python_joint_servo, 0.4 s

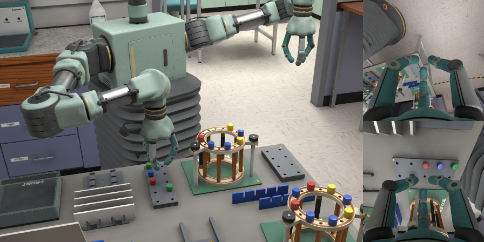R joints 87 39 -84 126 -129 116 95, 394 -147 92, 0 0 -100, -67 74 0, 26, tips 0 -21 146, 18 10 147, -18 10 147. L joints 120 74 -89 111 -134 152 60, 361 417 269, 0 0 -100, 14 99 0, 22, tips 0 19 147, 16 -10 146, -16 -9 147. Torso joints 294. Base. Camera 1258 -588 730, -76 46 -47, 53 85 -3
right.servo_j([1.516, 0.681, -1.460, 2.191, -2.245, 2.030, 1.662])
right.gripper.move(0.026)
right.move_thumb(0.000, -0.021, 0.146)
right.move_index(0.018, 0.010, 0.147)
right.move_middle(-0.018, 0.010, 0.147)
left.servo_j([2.094, 1.296, -1.551, 1.943, -2.335, 2.650, 1.050])
left.gripper.move(0.022)
left.move_thumb(0.000, 0.019, 0.147)
left.move_index(0.016, -0.010, 0.146)
left.move_middle(-0.016, -0.009, 0.147)
torso.move(0.294)
base.move(0.000, 0.000, 0.000)

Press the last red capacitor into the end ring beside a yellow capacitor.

right.servo_j([1.405, 0.744, -1.542, 2.234, -2.344, 1.922, 1.585])
left.move_index(0.017, -0.010, 0.146)
